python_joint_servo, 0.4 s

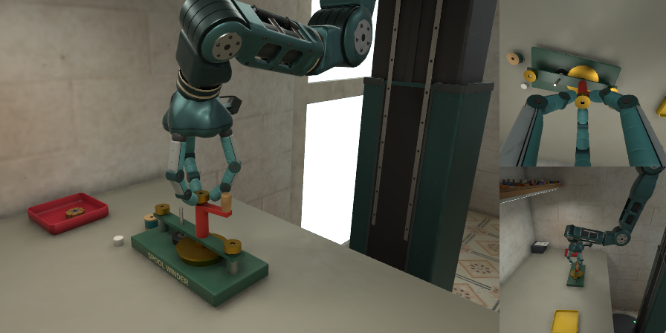R joints -12 7 92 -40 -108 -83, 409 2 131, 0 0 -100, 8 100 0, 24, tips 0 -20 152, 18 10 151, -17 10 151. Torso joints 834. Base. Camera 628 484 340, -51 -80 -31, -84 54 0
arm.servo_j([-0.212, 0.127, 1.609, -0.701, -1.885, -1.450])
arm.gripper.move(0.024)
arm.move_thumb(0.000, -0.020, 0.152)
arm.move_index(0.018, 0.010, 0.151)
arm.move_middle(-0.017, 0.010, 0.151)
torso.move(0.834)
base.move(0.000, 0.000, 0.000)

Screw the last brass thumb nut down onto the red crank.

arm.servo_j([-0.162, -0.057, 1.827, -0.509, -1.301, -2.292])
arm.gripper.move(0.023)
arm.move_thumb(0.000, -0.021, 0.152)
arm.move_index(0.016, 0.010, 0.152)
arm.move_middle(-0.016, 0.009, 0.152)
